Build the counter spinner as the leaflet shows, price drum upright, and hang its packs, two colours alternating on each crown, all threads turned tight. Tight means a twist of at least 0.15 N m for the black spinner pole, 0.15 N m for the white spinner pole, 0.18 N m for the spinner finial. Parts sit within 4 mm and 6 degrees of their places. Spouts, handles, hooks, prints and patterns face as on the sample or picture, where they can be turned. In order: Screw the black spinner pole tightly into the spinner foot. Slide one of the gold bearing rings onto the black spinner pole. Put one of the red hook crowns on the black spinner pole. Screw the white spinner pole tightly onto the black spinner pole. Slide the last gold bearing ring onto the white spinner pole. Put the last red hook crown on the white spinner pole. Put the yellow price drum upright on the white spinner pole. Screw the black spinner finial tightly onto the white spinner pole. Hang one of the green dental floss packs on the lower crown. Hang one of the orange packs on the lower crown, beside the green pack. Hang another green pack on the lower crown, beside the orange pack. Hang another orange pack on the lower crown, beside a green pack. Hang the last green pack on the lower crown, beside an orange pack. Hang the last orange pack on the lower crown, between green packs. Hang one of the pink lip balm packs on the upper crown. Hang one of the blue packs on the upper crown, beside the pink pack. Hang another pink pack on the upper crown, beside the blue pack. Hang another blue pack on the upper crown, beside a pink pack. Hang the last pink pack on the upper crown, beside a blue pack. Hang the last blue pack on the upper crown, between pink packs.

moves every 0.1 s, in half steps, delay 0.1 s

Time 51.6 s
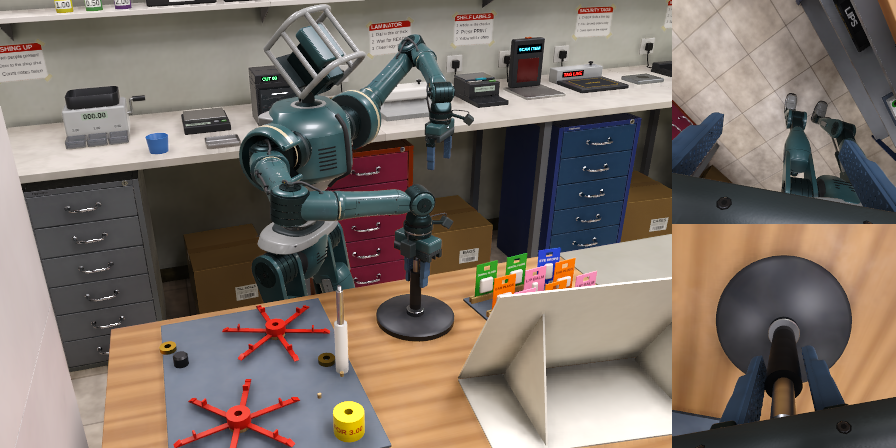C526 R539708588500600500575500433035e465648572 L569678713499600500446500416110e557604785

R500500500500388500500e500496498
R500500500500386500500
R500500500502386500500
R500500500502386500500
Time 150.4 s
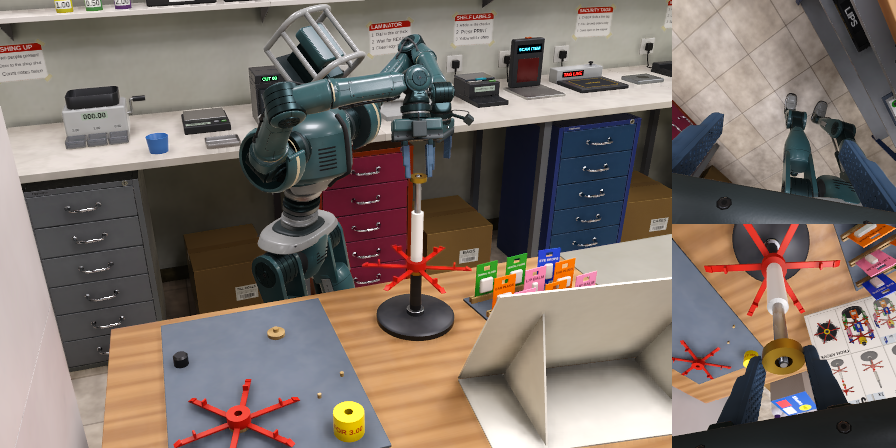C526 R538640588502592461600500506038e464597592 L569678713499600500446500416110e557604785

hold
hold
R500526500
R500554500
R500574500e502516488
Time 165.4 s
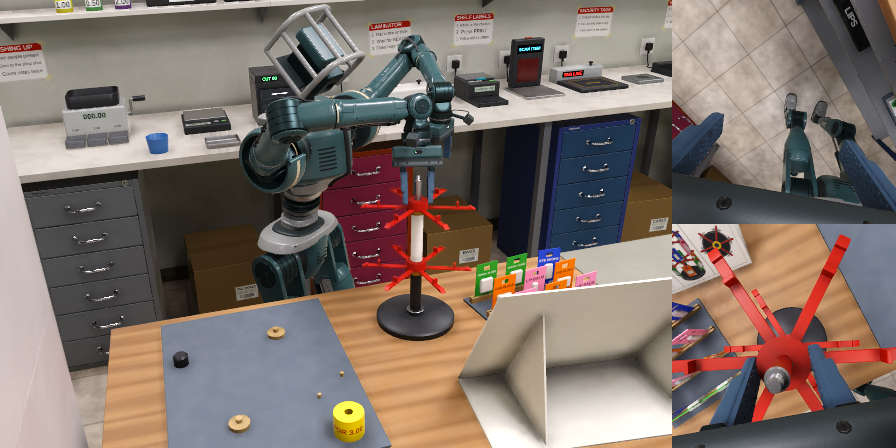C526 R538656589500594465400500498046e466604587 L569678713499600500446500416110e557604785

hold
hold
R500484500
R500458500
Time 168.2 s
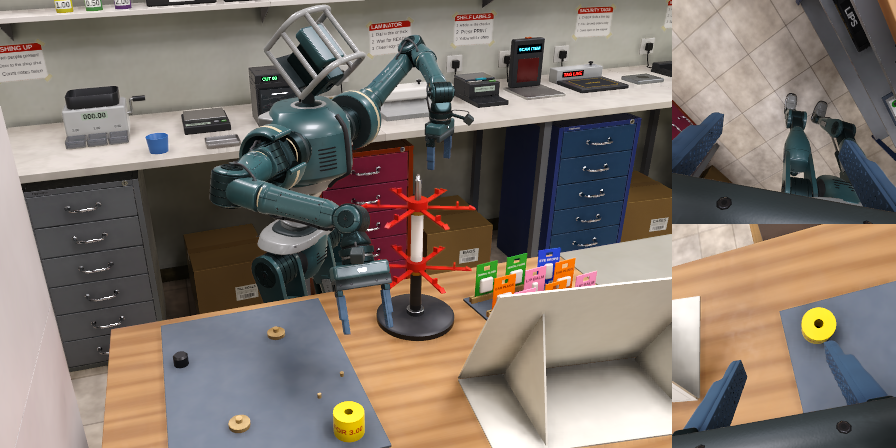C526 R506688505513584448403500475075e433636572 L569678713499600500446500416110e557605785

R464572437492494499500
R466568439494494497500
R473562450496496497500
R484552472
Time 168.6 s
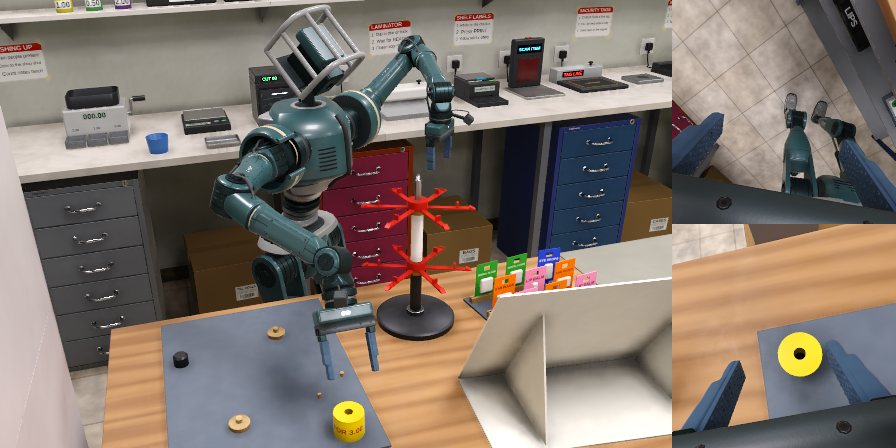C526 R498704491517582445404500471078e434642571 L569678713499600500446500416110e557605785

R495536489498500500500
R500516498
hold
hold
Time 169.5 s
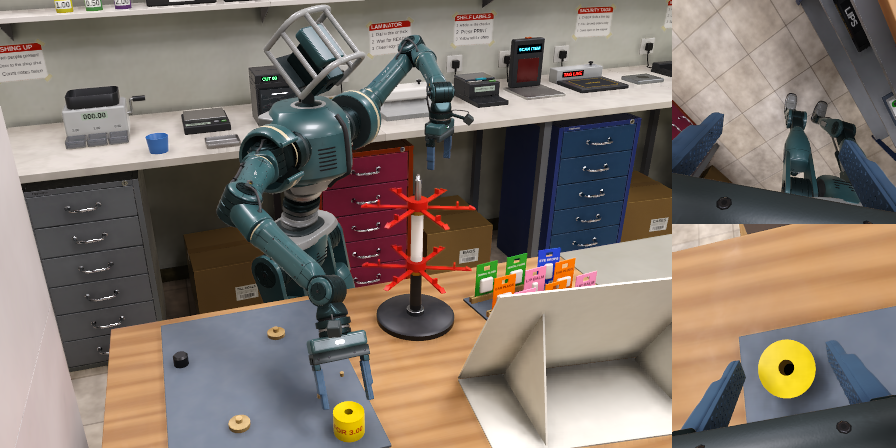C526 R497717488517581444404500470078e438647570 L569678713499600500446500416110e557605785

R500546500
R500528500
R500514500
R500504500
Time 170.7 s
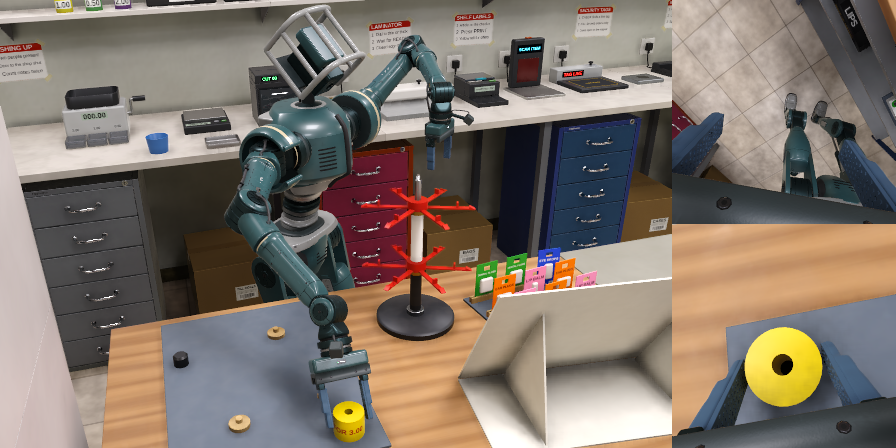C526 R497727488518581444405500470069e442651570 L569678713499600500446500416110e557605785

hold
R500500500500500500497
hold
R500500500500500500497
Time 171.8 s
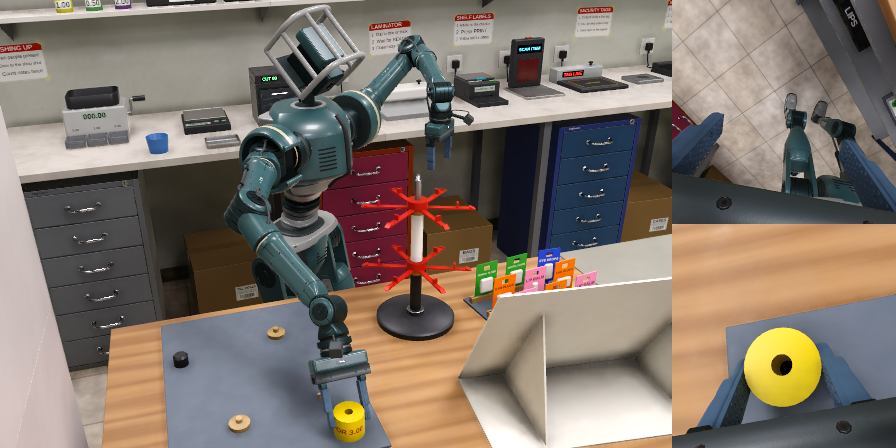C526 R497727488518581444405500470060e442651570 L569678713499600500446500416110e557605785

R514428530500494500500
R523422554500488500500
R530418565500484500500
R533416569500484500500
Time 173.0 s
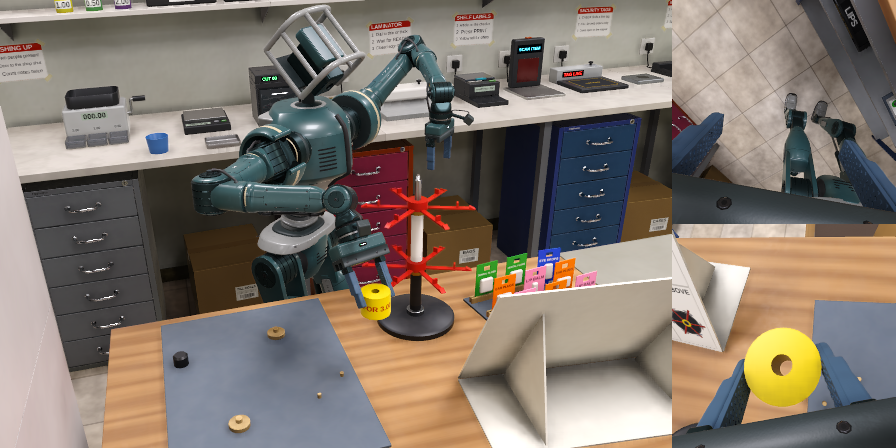C526 R512677523532581451417500445060e423640574 L569678713499600500446500416110e557604785

R533416571500484500500
R533416571500484500500
R533418571502484498500
R533420571502484498500
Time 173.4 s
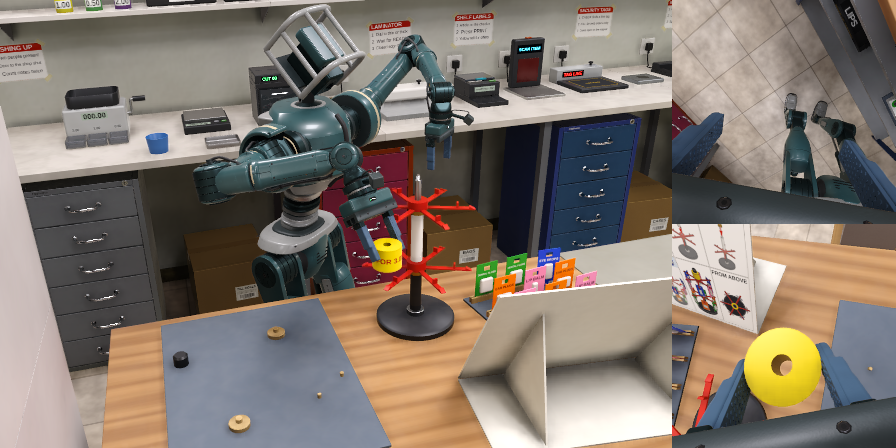C526 R519659539538581455424499435060e426633574 L569678713499600500446500416110e557604785

R532422573500482500500
R536426580500482500500
R537434584500480500500
R538438588500480500500e535454511
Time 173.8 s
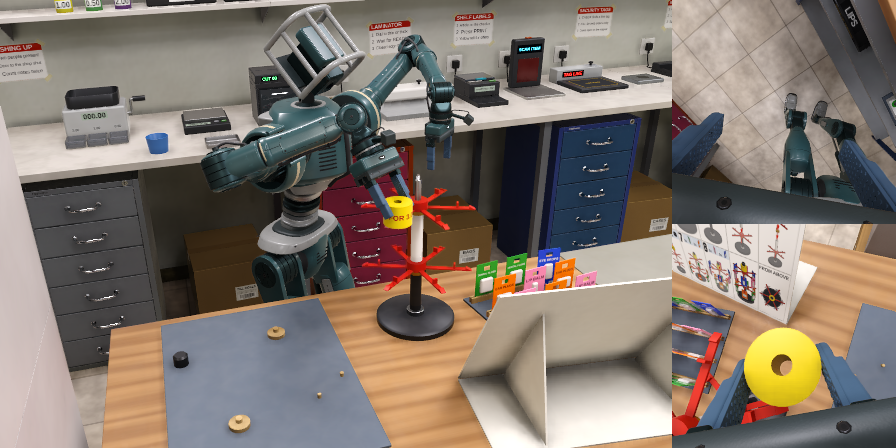C526 R526643555544581461433500425060e432626574 L569678713499600500446500416110e557604785

R538440588500480500500e537452513
R538440588500480500500e540454516
R538442588500480500500e542456518
R535448583500480500500e540460518
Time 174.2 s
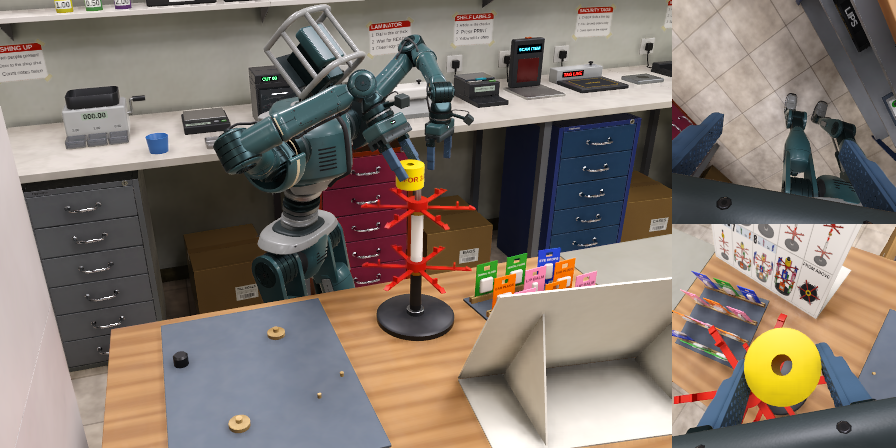C526 R534630574549581467445499416060e440616577 L569678713499600500446500416110e557604785

R526472562500486498500e527474512
R515502534502492498500
R506510513
R502506502
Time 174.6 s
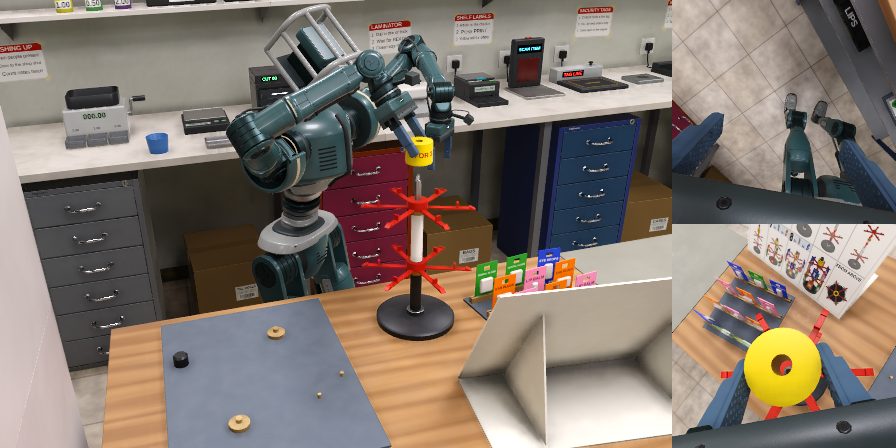C526 R540624588552581473454500411060e446610580 L569678713499600500446500416110e557604785

hold
hold
R498516500
R498534500
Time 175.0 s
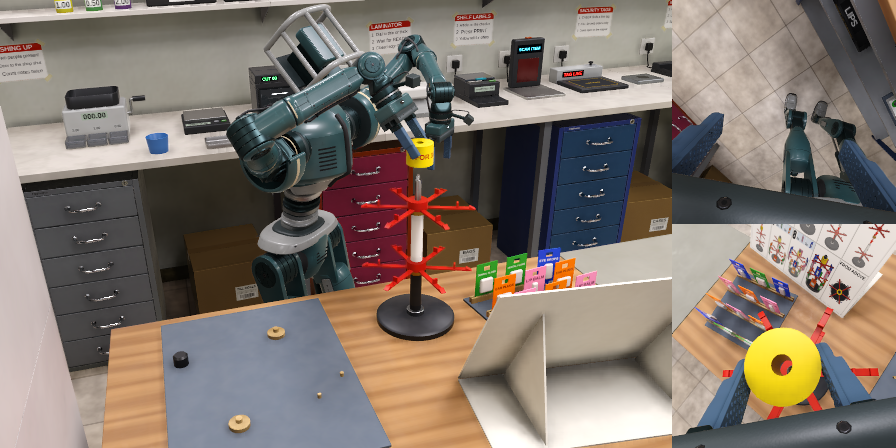C526 R540624588553581474455500411060e446611579 L569678713499600500446500416110e557604785

R498536500
R498530500
R500522500
R500518500
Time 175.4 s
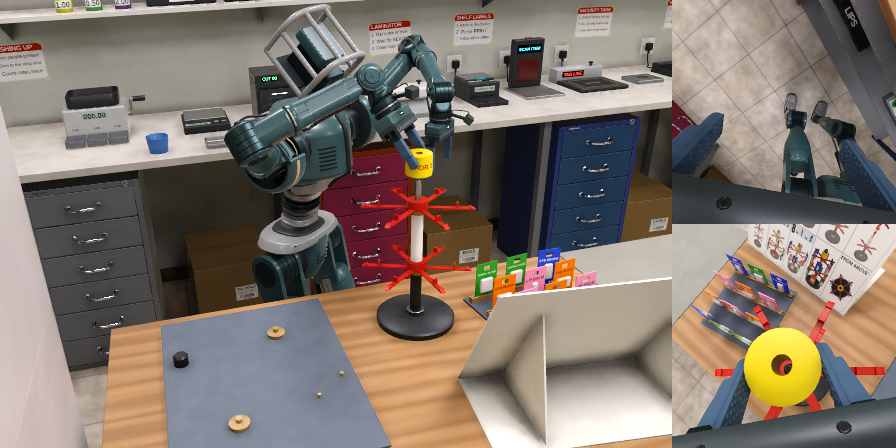C526 R540631588553581474455500411060e445614578 L569678713499600500446500416110e557604785

R500518500
R500516500
R500510500
hold
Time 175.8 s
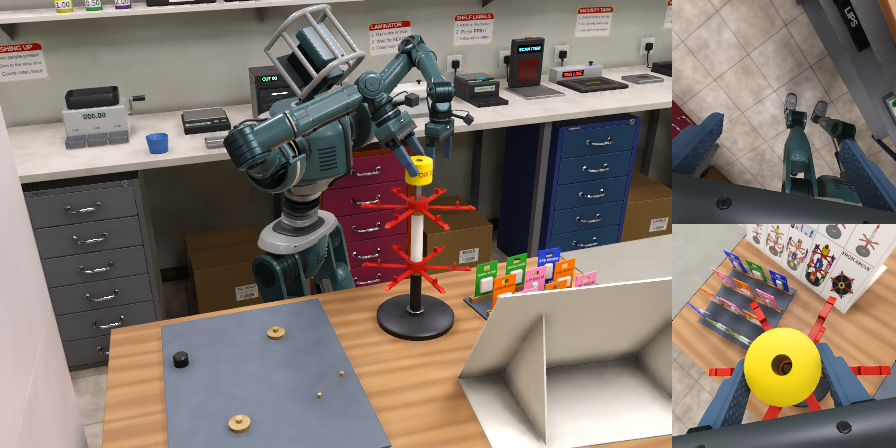C526 R540635588553581474455500411060e444615577 L569678713499600500446500416110e557604785

hold
hold
R500516500
R500534500
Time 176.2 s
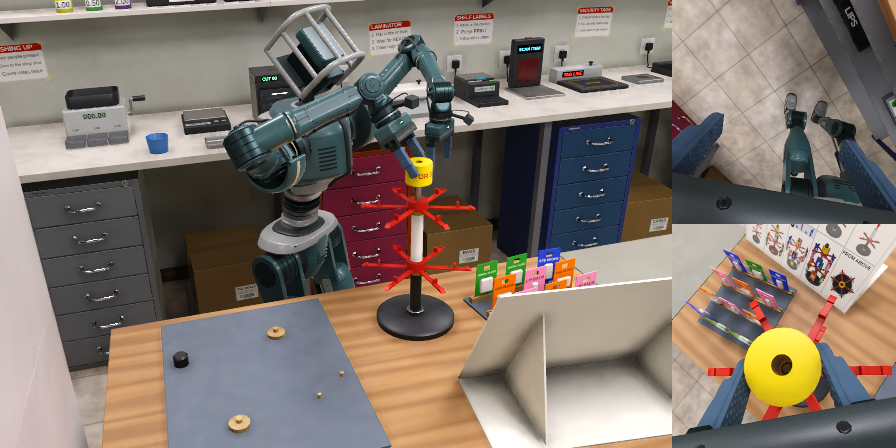C526 R540636588553581474455500411060e444616577 L569678713499600500446500416110e557604785

R498544500
R500544500e492510497
R500534500
R500522502
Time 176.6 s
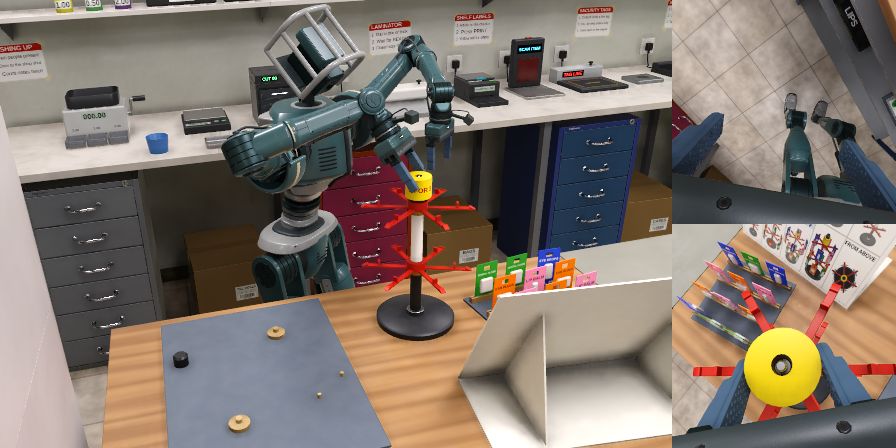C526 R540645588553581474455500411060e443619576 L569678713499600500446500416110e557604785

R500512500
hold
R500504500500500502500
hold
hold
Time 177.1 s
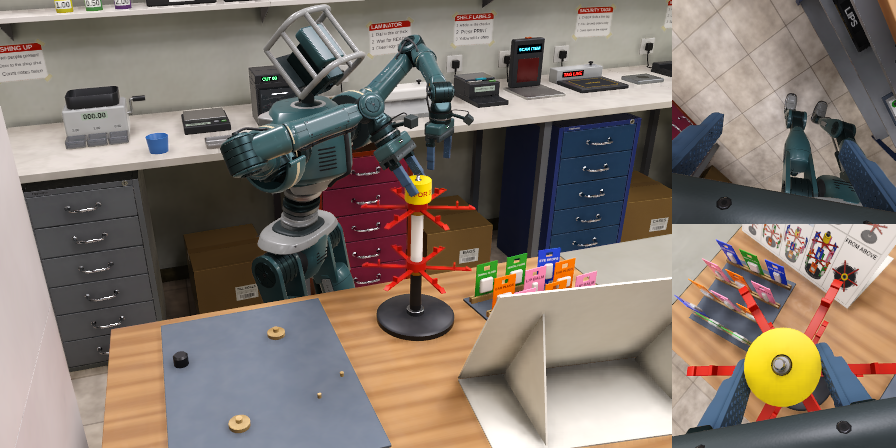C526 R540647588553581473455500411060e442619575 L569678713499600500446500416110e557604785

R500504500500500500513
hold
hold
hold
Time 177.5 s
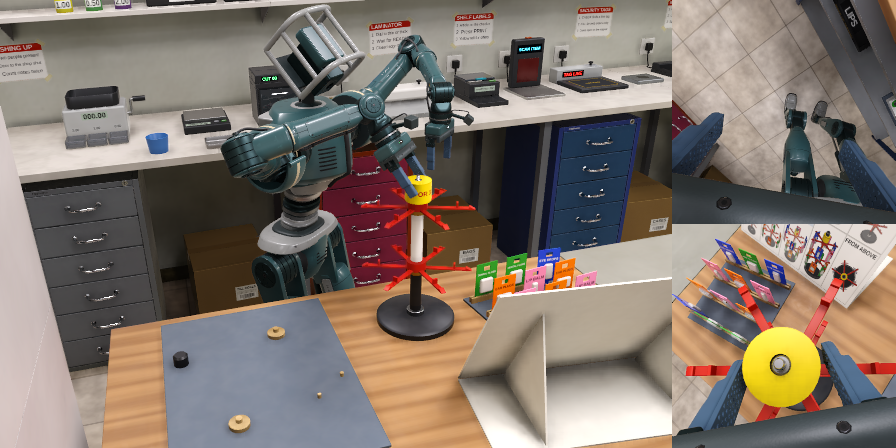C526 R540647588553581473455500411073e442619575 L569678713499600500446500416110e557604785

R500494500
R500472500
R498446498
R486430484502506502497
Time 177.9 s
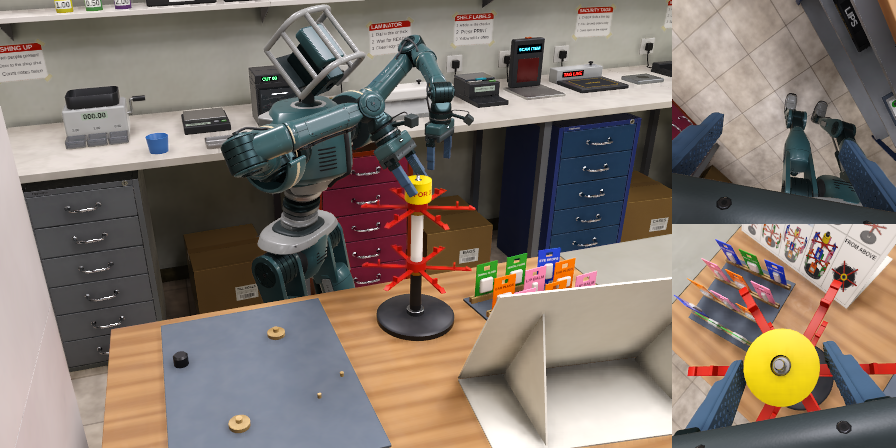C526 R540645588553581473455500411073e443619576 L569678713499600500446500416110e557604785

R468432465505514507500
R449466445507522511500
R433506430507528511497
R423538427507530511500e448530493
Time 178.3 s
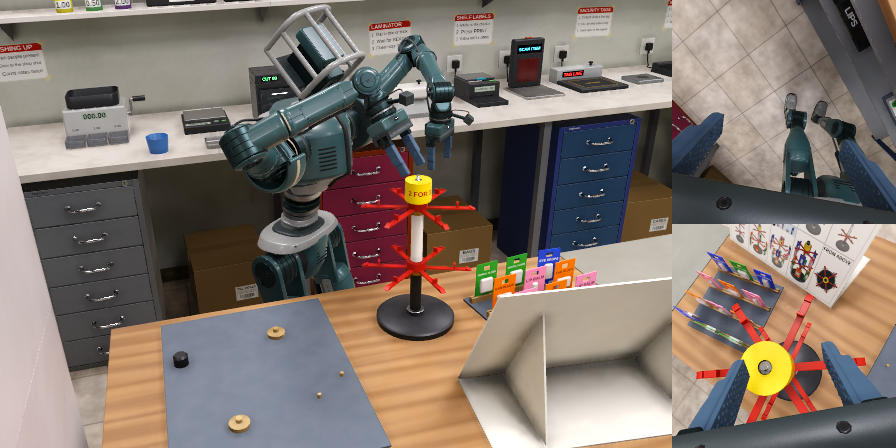C526 R534633581546584471447500415070e441616577 L569678713499600500446500416110e557604785

R422552435507528509500e445538492
R421558443507526509500e444544494
R420560447507524509497
R418556450509522509500
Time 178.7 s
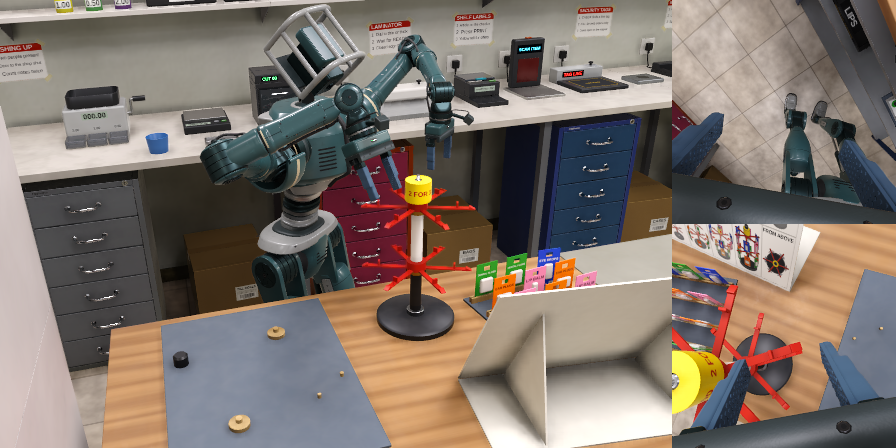C526 R517642567534588467430500428067e430624576 L569678713499600500446500416110e557604785

R413554454509522507500
R411554458507522507500
R411554460507522507497
R410554462509522507500
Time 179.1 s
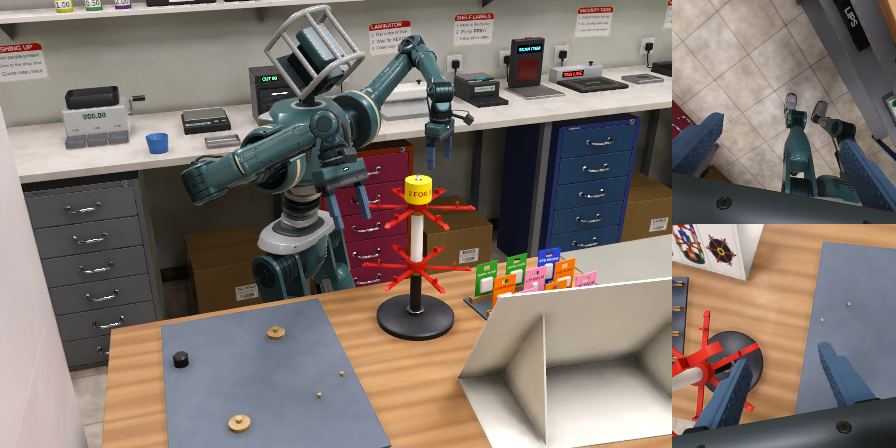C526 R498654557524592468419500441064e417636576 L569678713499600500446500416110e557605785

R410554462509522507500
R408554467509522505500
R407552471509524505497
R404552479509522505500
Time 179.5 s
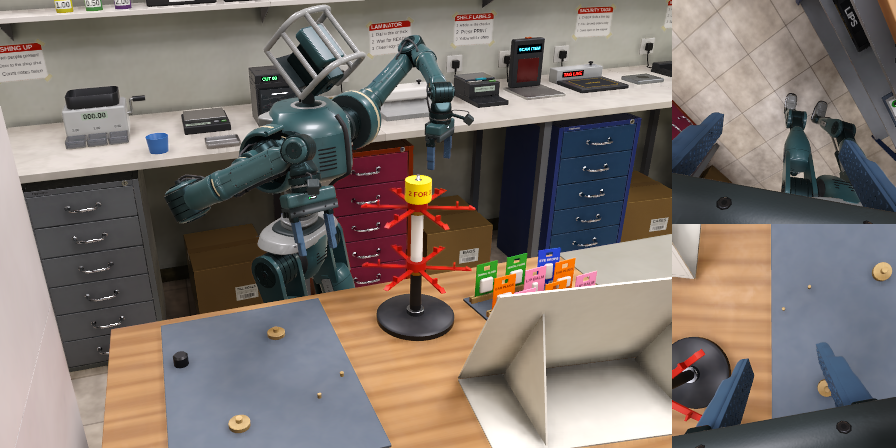C526 R479666548515595471411500455061e406649581 L569678713499600500446500416110e557605785

R405554483509522505497e459558537
R405554485510522503500e456548542
R405554485510524503500e451526548
R403554487509524505500e449506550
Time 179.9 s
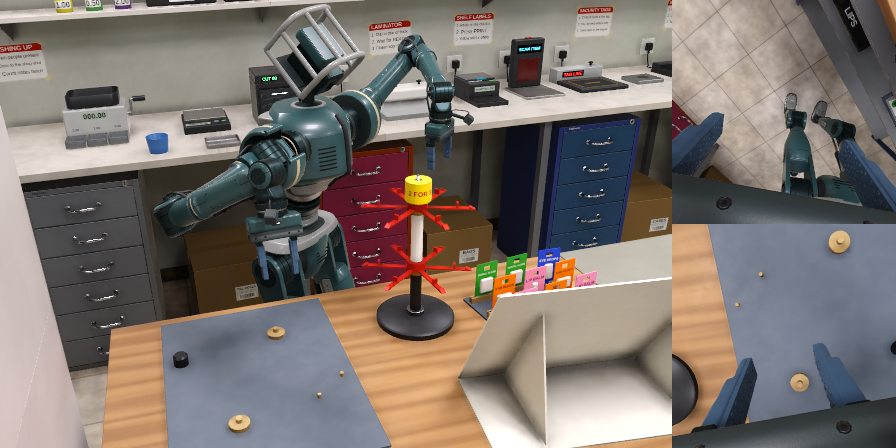C526 R459677544508597476404501471055e396660589 L569678713499600500446500416110e557604785

R403552489510522503500e448494554
R402554493510524501500e450488556
R406556497510524501497
R406560505512526502500
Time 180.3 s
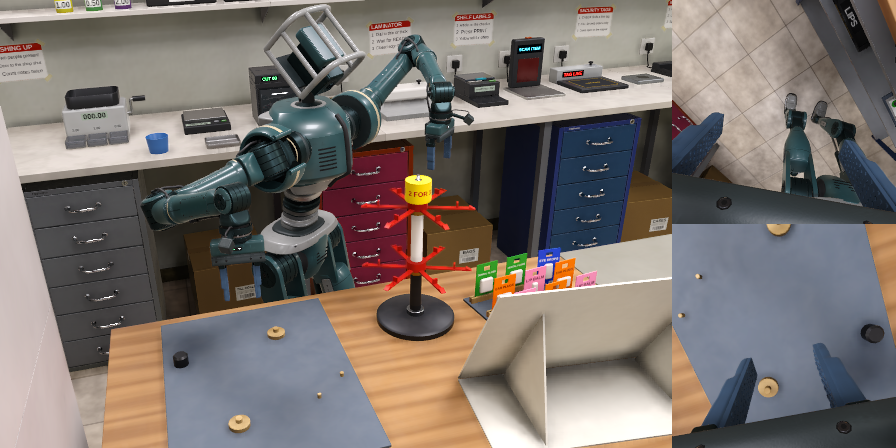C526 R440688542503598482401500485055e385660601 L569678713499600500446500416110e557604785

R412560510512526502500
R411562514512526502500e478516543
R411564516512526500500e480518544
R413562514510526497500e485516536
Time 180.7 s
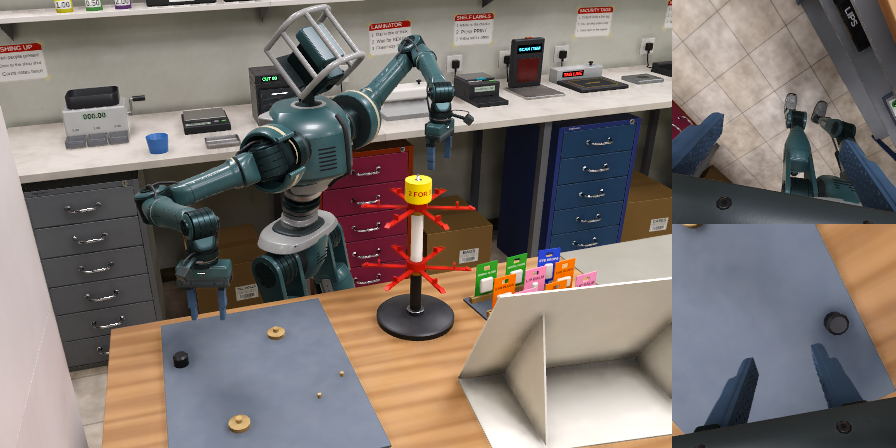C526 R418702543499600492400500507052e379662611 L569678713499600500446500416110e557604785

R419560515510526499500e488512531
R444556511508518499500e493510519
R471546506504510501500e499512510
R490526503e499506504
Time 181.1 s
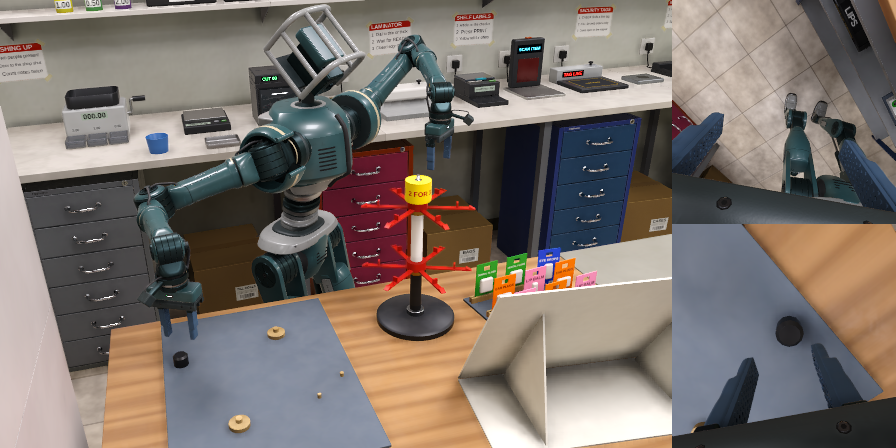C526 R402716546500600499403500524052e376665617 L569678713499600500446500416110e557604785

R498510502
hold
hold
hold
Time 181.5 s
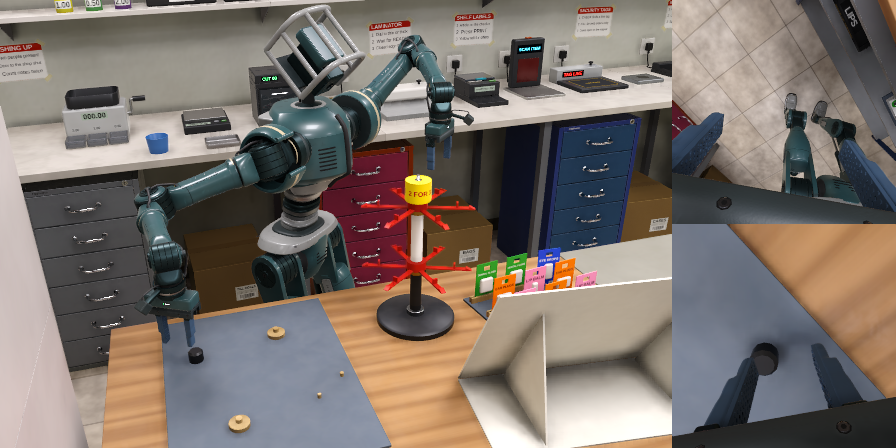C526 R400719547500600500403500526052e376665618 L569678713499600500446500416110e557604785

R518488502500494500500
R531480506500488500500
R529494506500488500500
R516512502
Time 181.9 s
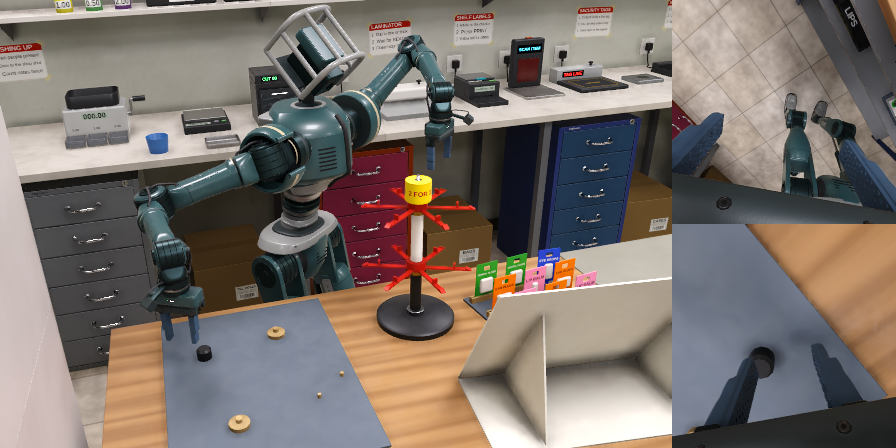C526 R404717547500600500402500521052e376665618 L569678713499600500446500416110e557604785

R506514501
R502506500500498500500
hold
hold
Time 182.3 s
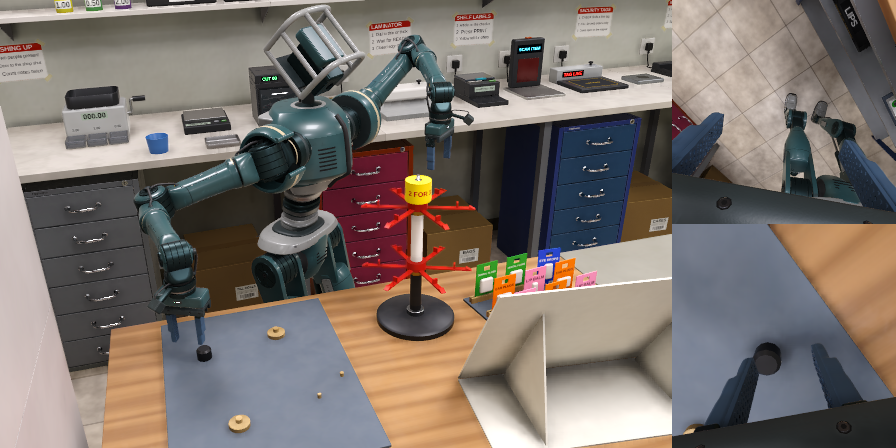C526 R406719548500600500402500518052e376665617 L569678713499600500446500416110e557604785

R521488509e502504498
R538482517e502504498
R536496515
R521514511
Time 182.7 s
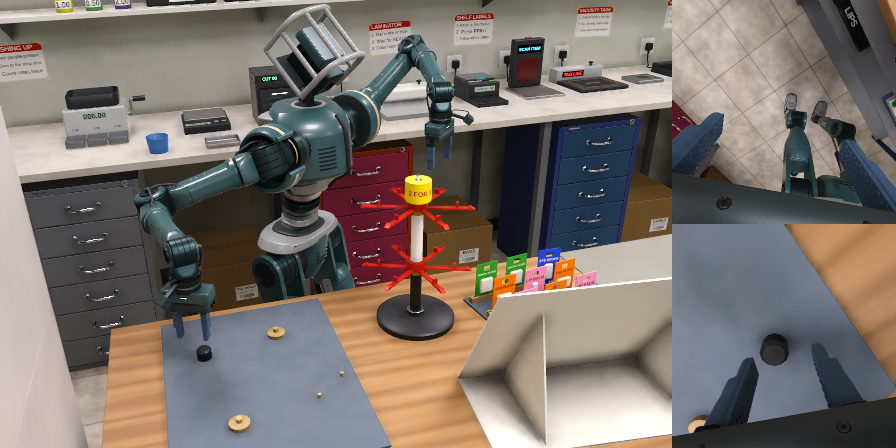C526 R409717549500600500402500518052e376665617 L569678713499600500446500416110e557604785

R509514505
R502506500
hold
R500500500
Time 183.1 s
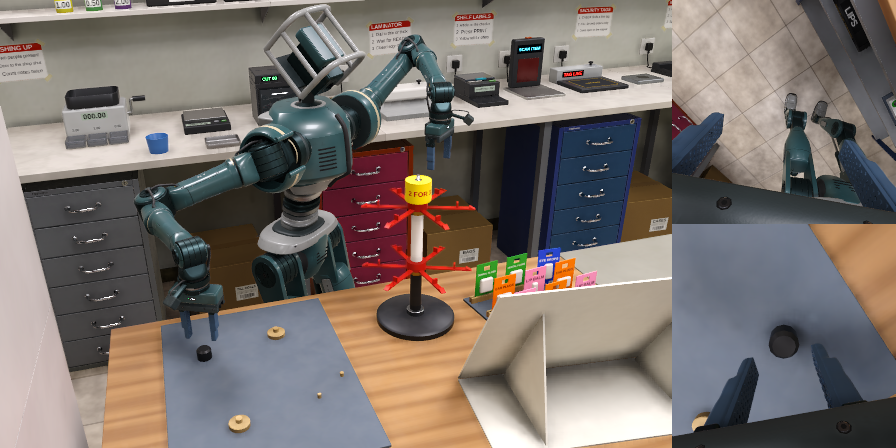C526 R413719551500600500402500518052e377665617 L569678713499600500446500416110e557604785

R500504500
R500518500
R500534500
R500546500e502512502
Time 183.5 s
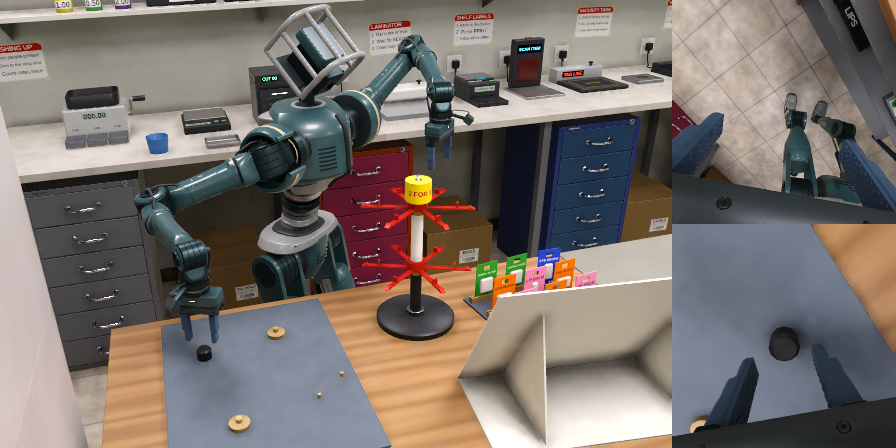C526 R413721551500600500402500518052e377665617 L569678713499600500446500416110e557604785

R498548502e504514501
R500538502e502510502
R500526500
hold
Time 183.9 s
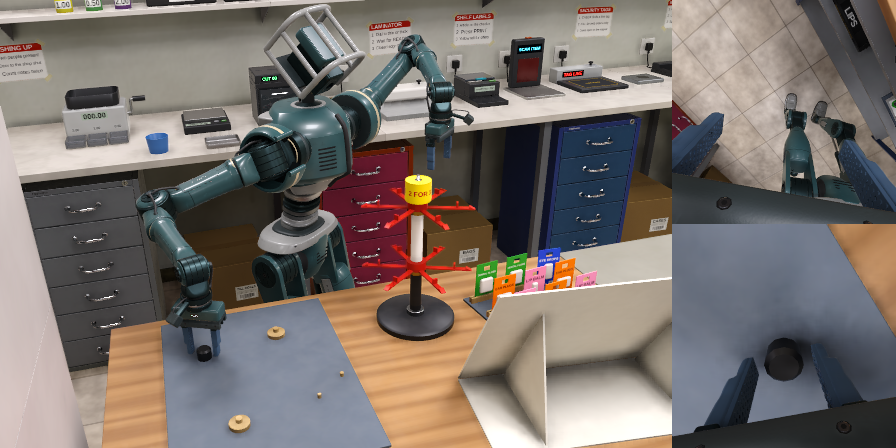C526 R413730551500600500402500518052e377667617 L569678713499600500446500416110e557604785

hold
R500500500
R500500500500498500460
R500500500500500500460
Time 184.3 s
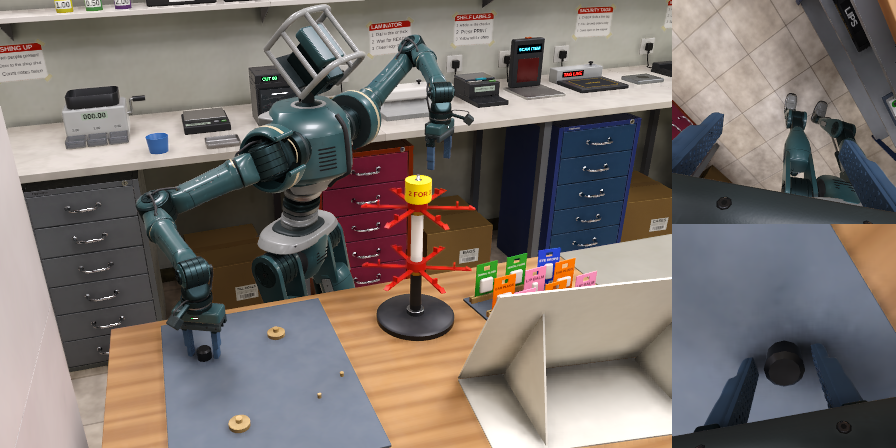C526 R413731551500600500402500518050e377668617 L569678713499600500446500416110e557604785

R500500500500500500460
R500500500500500500463
hold
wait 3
R502474500
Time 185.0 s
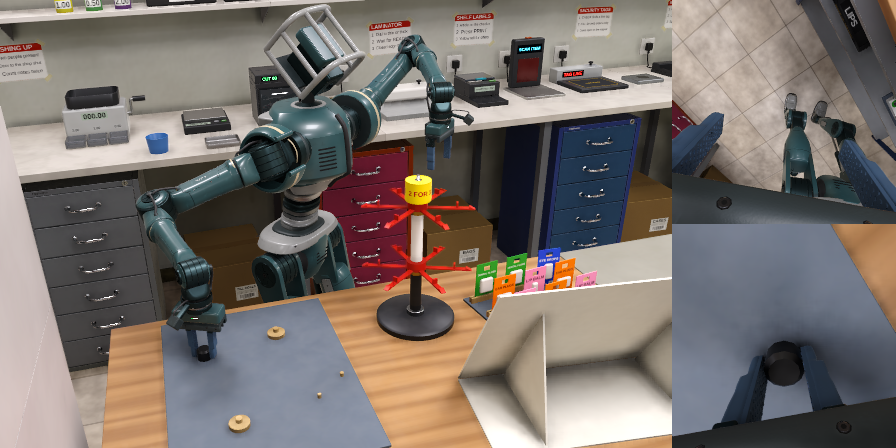C526 R413731551500600500402500518033e377668617 L569678713499600500446500416110e557604785

R508448497500498500500e501492494
R532434490500494500500e507488479
R559432482500490498500e518486456
R574430476502488500500e526482443
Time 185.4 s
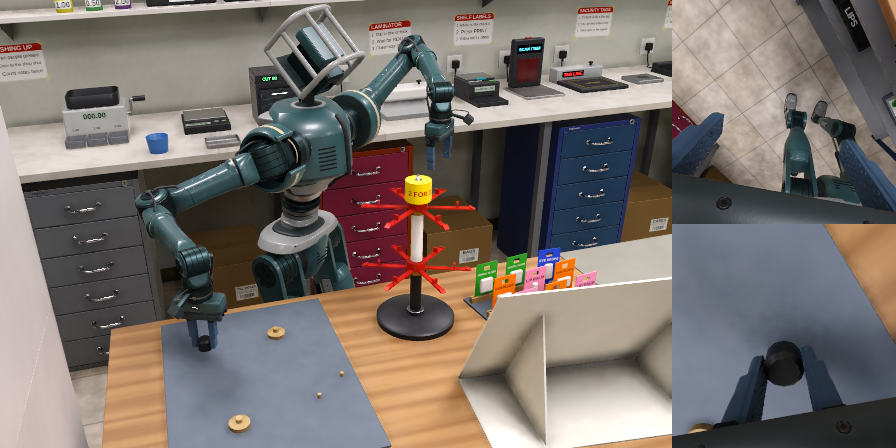C526 R416722550500600499401500516033e378666615 L569678713499600500446500416110e557604785

R578430474502488500500e533480438
R578430476500488500500e537478438
R580432479500488500500e541476439
R583432485500486500500e542476443
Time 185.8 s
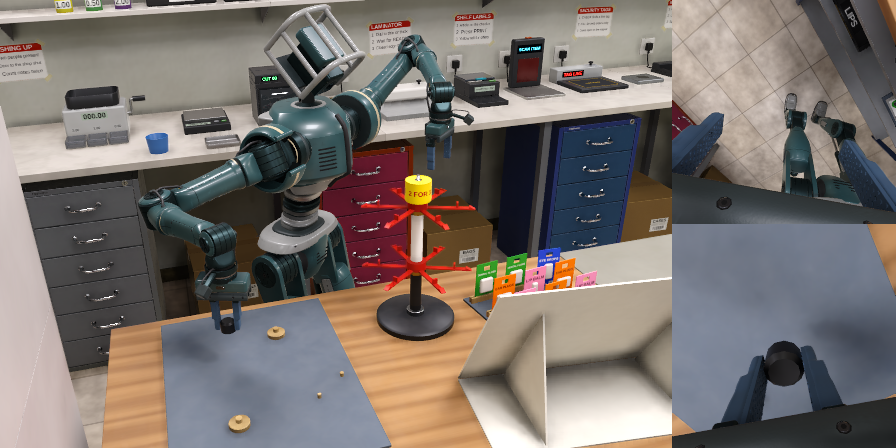C526 R432707545500600500400500507033e384662603 L569678713499600500446500416110e557604785

R586434492500488500500e546472444
R589436500500488498500
R586440506500488500500
R588440508500488500500
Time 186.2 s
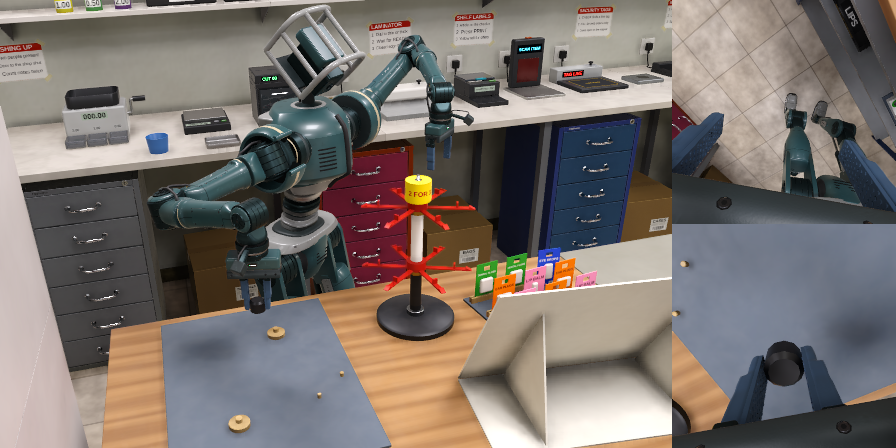C526 R450693543500600500400500497033e394656590 L569678713499600500446500416110e557605785

R588440508500490500500
R590440508500490498500
R589440510500488498500
R587440514500488500500
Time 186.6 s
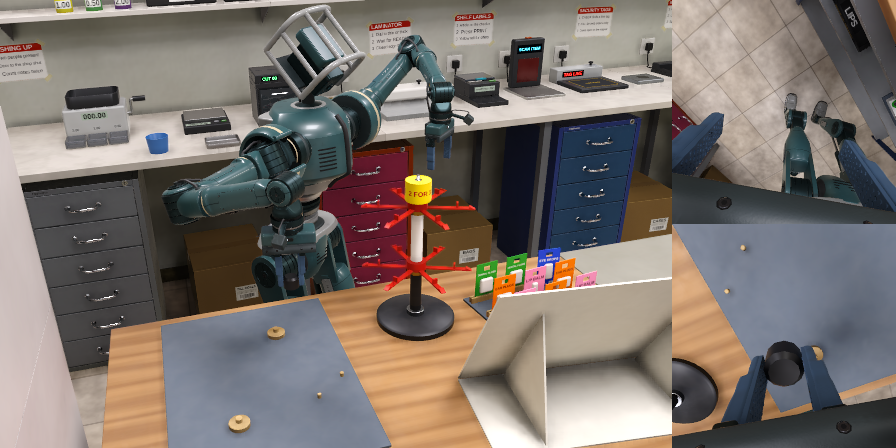C526 R469680545500600500401500489033e407648581 L569678713499600500446500416110e557605785

R587440516500488500500
R586442522500490500500e569452479
R585440526500490500500
R583438531498488500500
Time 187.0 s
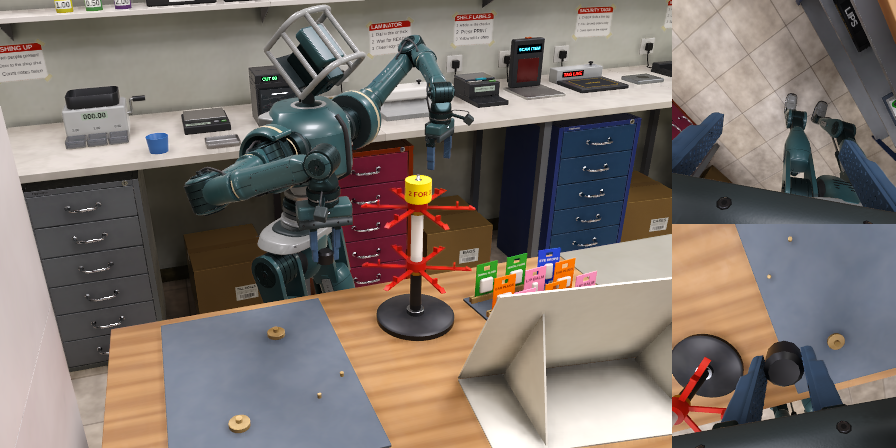C526 R488667549500600500402500481033e422639574 L569678713499600500446500416110e557604785

R580440537500488498500
R579438543500488498500
R575440544500488500500e567442509
R572438550500488500500e560428520
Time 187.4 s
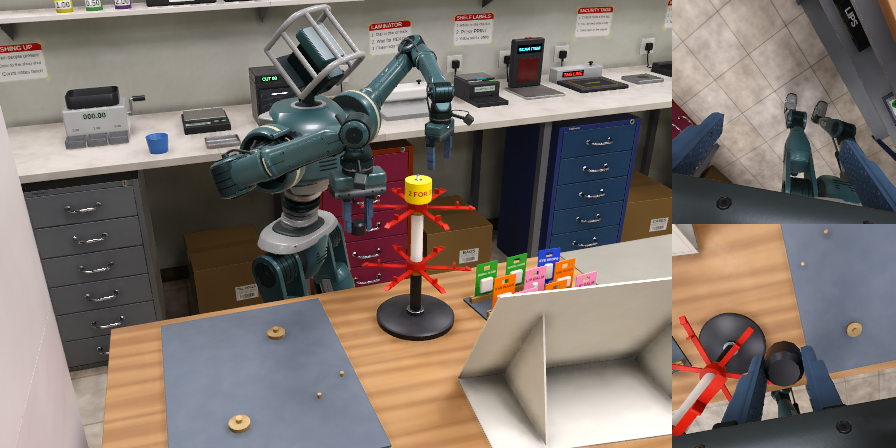C526 R505654557500600500404500472033e438629573 L569678713499600500446500416110e557604785

R567436554500488498500e555424528
R563436559500486498500e552422535
R560438561500486500500e551424543
R560438563500486500500e555438544
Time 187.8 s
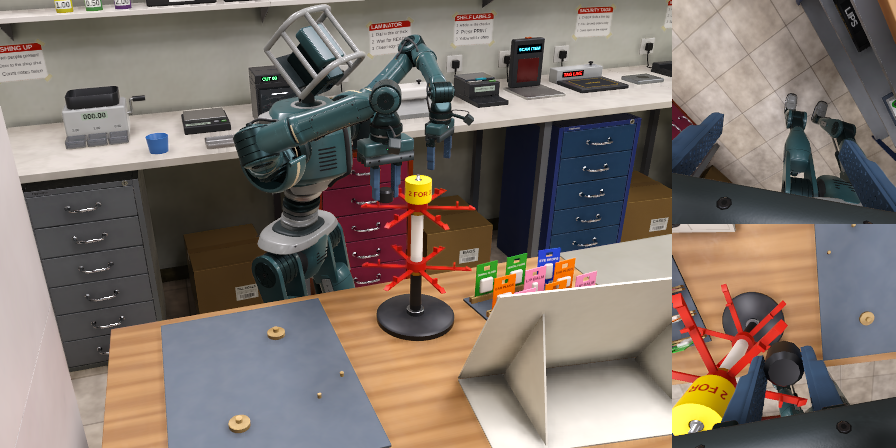C526 R520640569500600500407500463033e450613578 L569678713499600500446500416110e557604785

R558436562500486498500e561452543
R556438562500486498500e558452550
R553444558500486500500e557458552
R541472542498490500500
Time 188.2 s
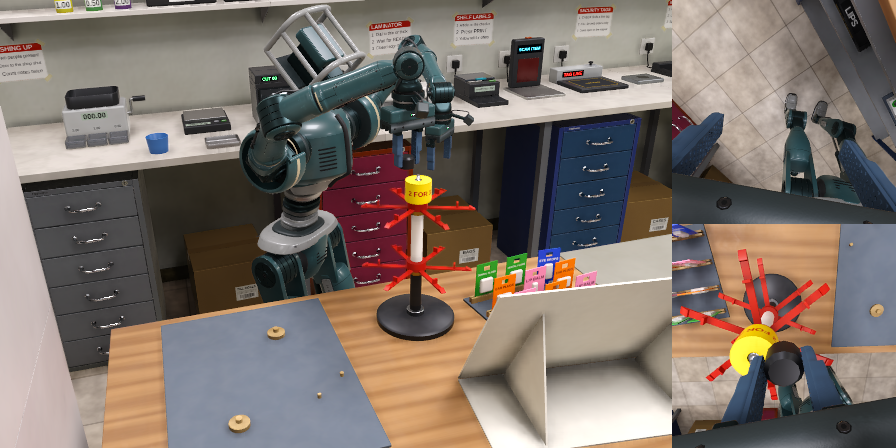C526 R532627582500600500411500453033e463601588 L569678713499600500446500416110e557604785

R525502524
R509510507500498500500
hold
hold
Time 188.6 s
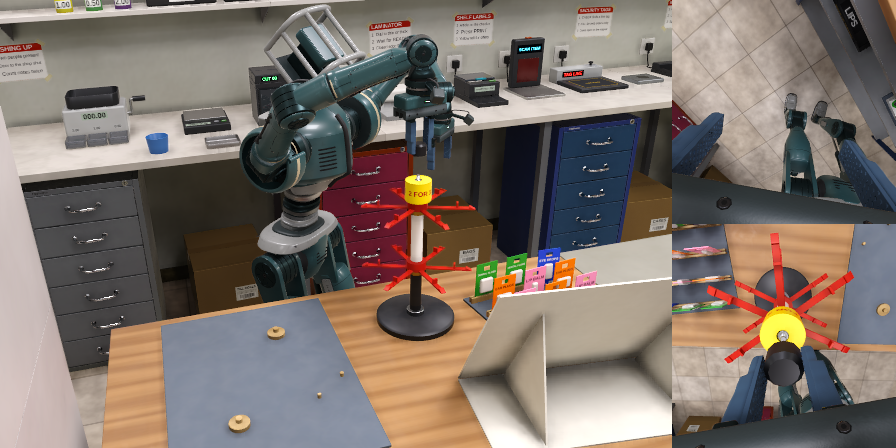C526 R538624588500600500414499449033e469598593 L569678713499600500446500416110e557604785

hold
R500526502
R499552504
R498558502
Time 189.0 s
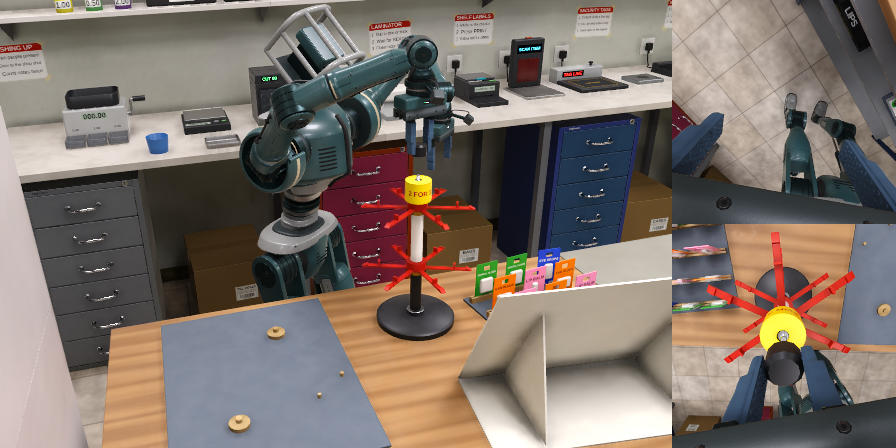C526 R538626589500600499414500449033e468599592 L569678713499600500446500416110e557604785

R500550502
R500536502
R500526500
hold
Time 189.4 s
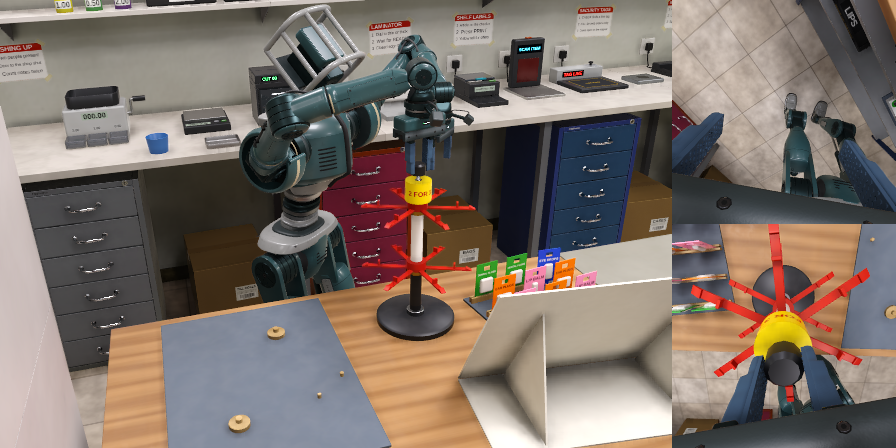C526 R538637589500600500414500449033e466603588 L569678713499600500446500416110e557604785

R500506500
hold
hold
R500506500502532500500e495490505
R500506500502568500500
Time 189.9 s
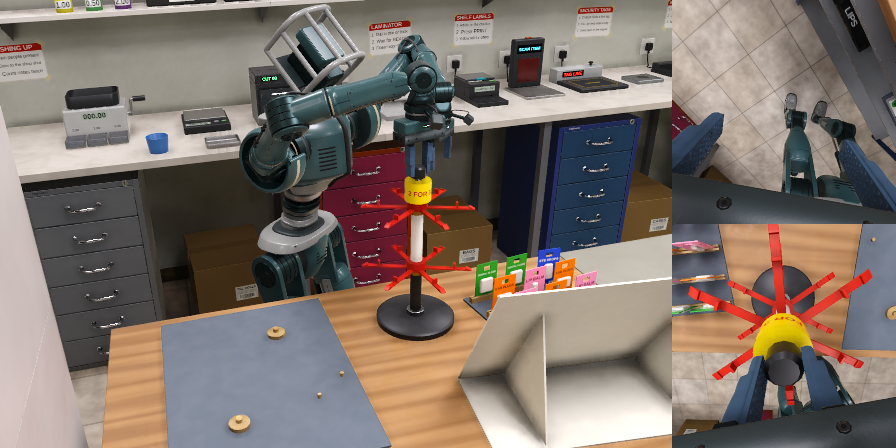C526 R538638589500600499414500449033e466603587 L569678713499600500446500416110e557604785

R500506502500590500500
R500506502500602500500
R500504500500608500500e494482513
R500504500500608500500
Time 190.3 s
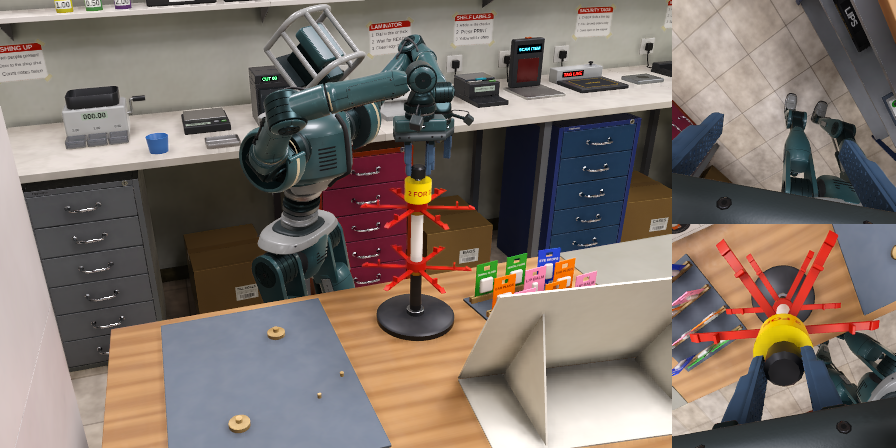C526 R538638589500600500400500507033e465600589 L569678713499600500446500416110e557604785

R500504500500608500500
R500504500500608500500
R500504500500610500500
R500504500500610502500e499492508
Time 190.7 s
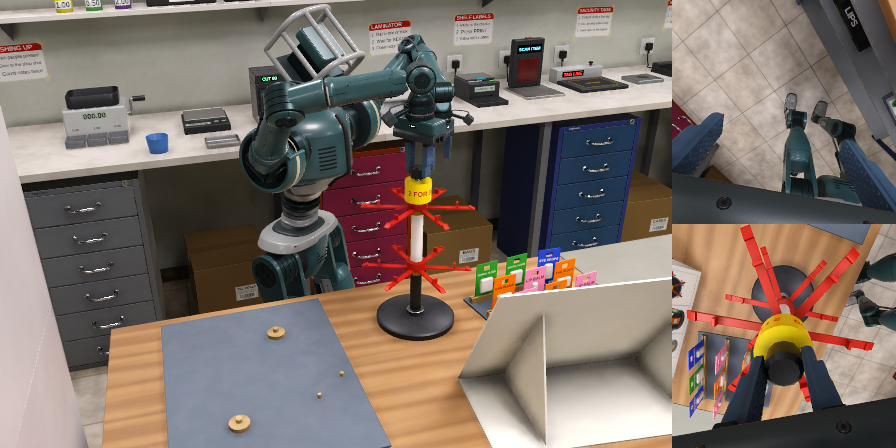C526 R538638589500600500435500576033e464597592 L569678713499600500446500416110e557604785

R500504500500610502500e502500500
R500504500500608502500
R500504500500608502500e500502500
R500504500500608502500e501506496
